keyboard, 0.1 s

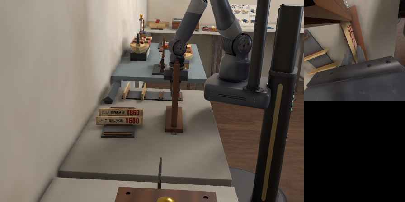R 119 508 1544, 0 100 0, 100 0 -6, 18. Base. Camera 635, 1 33 94, 100 -2 0

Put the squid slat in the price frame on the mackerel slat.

> z2
